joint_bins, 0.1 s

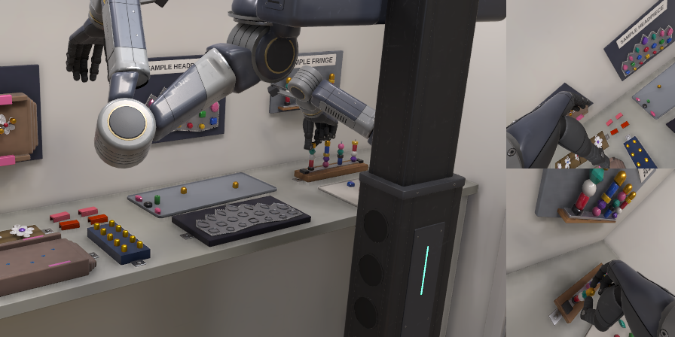R joints 36 23 -61 104 -22 -112 78, 449 -244 902, 3 -5 -100, 44 -90 5, 8, tips 18 29 107, 18 62 108, 7 43 67, -9 40 59, -21 40 54. L joints 91 69 -43 116 79 -104 10, 355 402 1149, 0 0 -100, -100 0 0, 96, tips 15 12 123, 21 -106 124, 4 -106 125, -13 -107 122, -28 -104 102. Torso joints 624. Base. Camera -941 947 1434, 77 -55 -31, -57 -82 6

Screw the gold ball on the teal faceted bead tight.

129 128 127 129 129 129 125 34 128 128 128 128 128 128 128 128 130 128 128 128 128 128 129 128 128 128 128 128 128 128 255 128 128 128 128 128 128 128 128 128 128 128 128 128 128 128 128 128 128 128
